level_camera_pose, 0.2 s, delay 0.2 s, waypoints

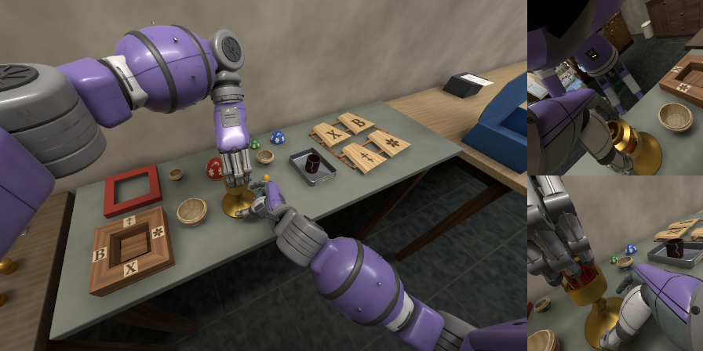R -45 442 306, -74 60 30, 38 0 93, 52, tips 12 0 124, 14 92 126, 7 43 74, -10 40 66. L -73 327 314, 0 100 0, -22 0 98, 76, tips 16 -1 125, 21 -93 126, 3 -93 126, -13 -91 121. Base. Head -10 49. Camera 1294, 0 75 66, 100 0 0
R489610327426560530538500593052t500500500i500500500m500500500r500500500 L482582329500600500478500598076t500500500i500500500m500500500r500500500 B500500500 E500500

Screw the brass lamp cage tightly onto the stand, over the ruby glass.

R496607325427561530538500593039t503506501i501495501m500500499r500500499 L480573329500600500480500598075t499500500i500501500m500501500r500499500
